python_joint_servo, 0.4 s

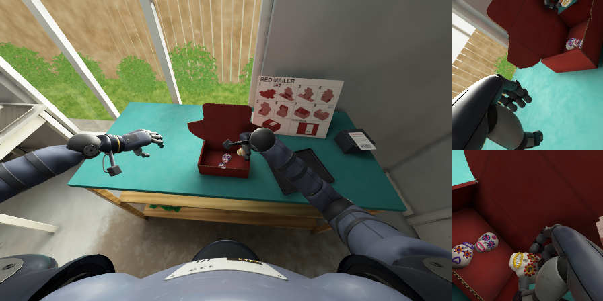R joints 32 21 -44 112 15 -90 41, 520 -77 917, 0 0 -100, 99 14 0, 25, tips 16 19 107, 17 73 108, 6 45 65, -10 42 57, -22 42 52. L joints 37 79 -55 114 -98 27 154, 502 298 955, 31 -3 -95, -61 76 -22, 47, tips 15 -16 125, 21 -78 125, 4 -78 126, -13 -78 121, -27 -80 109. Torso joints 746. Base. Head 0 53. Camera 124 0 1449, 61 0 -80, 0 -100 0
right.servo_j([0.552, 0.373, -0.763, 1.952, 0.264, -1.562, 0.710])
right.gripper.move(0.025)
right.move_thumb(0.016, 0.019, 0.107)
right.move_index(0.017, 0.073, 0.108)
right.move_middle(0.006, 0.045, 0.065)
right.move_ring(-0.010, 0.042, 0.057)
right.move_little(-0.022, 0.042, 0.052)
left.servo_j([0.649, 1.377, -0.960, 1.990, -1.704, 0.472, 2.690])
left.gripper.move(0.047)
left.move_thumb(0.015, -0.016, 0.125)
left.move_index(0.021, -0.078, 0.125)
left.move_middle(0.004, -0.078, 0.126)
left.move_ring(-0.013, -0.078, 0.121)
left.move_little(-0.027, -0.080, 0.109)
torso.move(0.746)
base.move(0.000, 0.000, 0.000)
head.move(0.000, 0.921)

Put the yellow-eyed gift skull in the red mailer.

right.servo_j([0.666, 0.106, -0.910, 1.716, 0.159, -1.553, 0.768])
right.gripper.move(0.010)
right.move_thumb(0.016, 0.022, 0.106)
right.move_index(0.017, 0.069, 0.106)
right.move_little(-0.021, 0.042, 0.052)
left.servo_j([0.649, 1.378, -0.960, 1.992, -1.703, 0.472, 2.691])
left.move_thumb(0.015, -0.015, 0.125)
left.move_ring(-0.013, -0.078, 0.122)
